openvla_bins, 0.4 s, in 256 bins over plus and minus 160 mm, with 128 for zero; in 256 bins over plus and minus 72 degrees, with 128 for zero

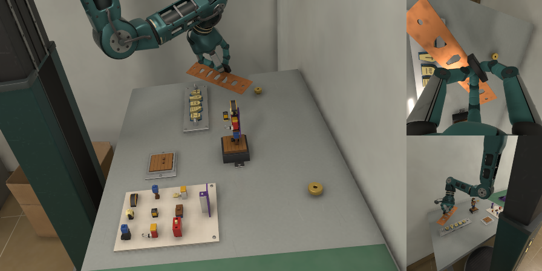R 52 -210 1149, 41 57 71, 88 -6 -46, 6, tips 0 -6 148, 17 10 153, -6 4 149. Base. Camera 622, -12 -80 -58

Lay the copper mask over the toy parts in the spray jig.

90 149 131 124 149 178 36 128 128 128 128 128 128 128 128 128 128 128 128
